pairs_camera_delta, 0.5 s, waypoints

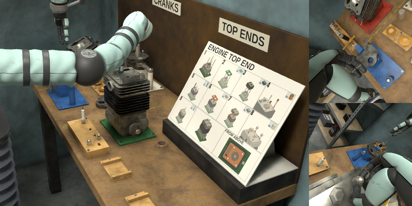R -138 -101 1302, -2 90 44, -78 -29 56, 7, tips 14 25 91, 15 53 92, 5 36 62. L -337 -236 1449, 17 98 6, 43 -2 -90, 32, tips 13 -16 105, 20 -61 105, 5 -62 105. Base. Camera 1477, 2 -90 -44

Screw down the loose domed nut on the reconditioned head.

R: position x=+2 y=+2 z=-4 rotation rx=-1.1 ry=+56.5 rz=+27.5 grip=-7 thumb thumb_x=+1 thumb_y=+8 thumb_z=-4 index index_x=+2 index_y=-11 index_z=-5 middle middle_x=+0 middle_y=+0 middle_z=-5 | L: position x=+0 y=+0 z=-3 rotation rx=+0.4 ry=+0.0 rz=-0.1 grip=+1 thumb thumb_x=+0 thumb_y=+0 thumb_z=+0 index index_x=+0 index_y=+0 index_z=+0 middle middle_x=+0 middle_y=+0 middle_z=+0 | base forward=+0 left=+0 turn_left=+0.0
